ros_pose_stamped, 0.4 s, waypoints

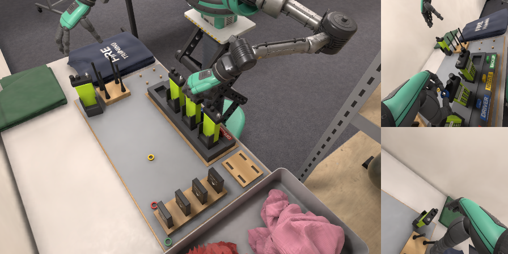R 572 21 286, 0 0 -100, 100 0 0, 96, tips 15 -12 123, 21 106 124, 4 106 125, -13 107 122, -28 104 102. L 349 361 190, 2 -4 -100, -78 63 -4, 8, tips 18 -31 106, 18 -62 108, 7 -45 63, -11 -42 56, -22 -42 51. Base. Camera 698 825 786, -35 -51 -79, -82 57 0
right_pose: {position: {x: 0.5723, y: 0.0209, z: 0.2856}, orientation: {x: -0.707, y: -0.707, z: 0.000, w: 0.000}}
right_gripper: {position: 0.0960}
right_thumb: {thumb_x: 0.0149, thumb_y: -0.0120, thumb_z: 0.1231}
right_index: {index_x: 0.0211, index_y: 0.1056, index_z: 0.1242}
right_middle: {middle_x: 0.0039, middle_y: 0.1063, middle_z: 0.1253}
right_ring: {ring_x: -0.0126, ring_y: 0.1067, ring_z: 0.1216}
right_little: {little_x: -0.0282, little_y: 0.1044, little_z: 0.1022}
left_pose: {position: {x: 0.3488, y: 0.3611, z: 0.1902}, orientation: {x: -0.429, y: 0.903, z: -0.024, w: 0.002}}
left_gripper: {position: 0.0076}
left_thumb: {thumb_x: 0.0179, thumb_y: -0.0308, thumb_z: 0.1063}
left_index: {index_x: 0.0179, index_y: -0.0619, index_z: 0.1077}
left_middle: {middle_x: 0.0065, middle_y: -0.0448, middle_z: 0.0627}
left_ring: {ring_x: -0.0105, ring_y: -0.0423, ring_z: 0.0561}
left_little: {little_x: -0.0220, little_y: -0.0415, little_z: 0.0512}
base: {forward: 0.0000, left: 0.0000, turn_left: 0.000}

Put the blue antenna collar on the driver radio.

right_pose: {position: {x: 0.5725, y: 0.0206, z: 0.2855}, orientation: {x: -0.707, y: -0.707, z: 0.000, w: 0.000}}
left_pose: {position: {x: 0.3488, y: 0.3610, z: 0.1903}, orientation: {x: -0.430, y: 0.903, z: -0.020, w: -0.001}}
left_gripper: {position: 0.0110}
left_thumb: {thumb_x: 0.0178, thumb_y: -0.0278, thumb_z: 0.1066}
left_index: {index_x: 0.0178, index_y: -0.0643, index_z: 0.1076}
left_middle: {middle_x: 0.0066, middle_y: -0.0449, middle_z: 0.0627}
left_ring: {ring_x: -0.0107, ring_y: -0.0426, ring_z: 0.0558}
left_little: {little_x: -0.0213, little_y: -0.0406, little_z: 0.0518}
base: {forward: 0.0003, left: -0.0002, turn_left: 0.000}
